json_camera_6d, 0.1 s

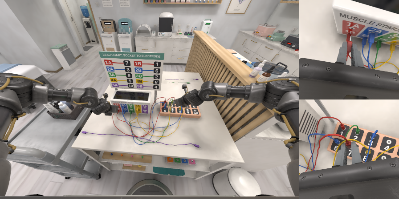R 196 19 751, -26 14 96, 90 -31 29, 12. L -264 82 754, 4 21 98, 100 6 -6, 12. Base. Head 0 45. Camera 692, 0 -71 -71
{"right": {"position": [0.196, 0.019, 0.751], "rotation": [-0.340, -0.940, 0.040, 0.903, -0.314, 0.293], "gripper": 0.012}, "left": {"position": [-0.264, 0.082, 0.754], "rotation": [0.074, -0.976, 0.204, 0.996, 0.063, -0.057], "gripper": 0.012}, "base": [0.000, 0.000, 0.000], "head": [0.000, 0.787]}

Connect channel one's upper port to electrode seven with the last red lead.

{"right": {"position": [0.196, 0.036, 0.774], "rotation": [-0.298, -0.952, -0.068, 0.903, -0.305, 0.303], "gripper": 0.000}, "left": {"position": [-0.264, 0.082, 0.755], "rotation": [0.074, -0.976, 0.204, 0.996, 0.063, -0.056], "gripper": 0.000}, "base": [0.000, 0.000, 0.000], "head": [0.002, 0.786]}
